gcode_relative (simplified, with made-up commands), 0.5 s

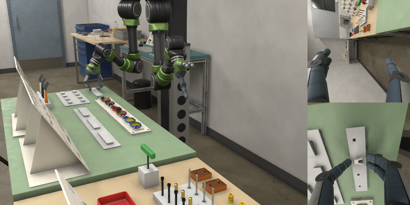R 388 -64 909, 0 0 -100, -100 -2 0, 34, tips 0 -26 146, 12 25 146, -12 25 146. L 162 690 1087, 17 94 -31, -5 -31 -95, 126, tips 0 75 145, 12 -74 147, -12 -74 147. Base. Camera 862 1908 1429, -39 -87 -30, -91 41 -2

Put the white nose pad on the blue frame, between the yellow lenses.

T1 G91 G1 X0.0 Y0.0 Z0.0 A0.0 B0.0 C0.0 S17.7
T1 M100 (thumb) 0.0 9.2 -0.1
T1 M100 (index) 0.0 -8.4 0.1
T1 M100 (middle) 0.0 -7.6 0.1
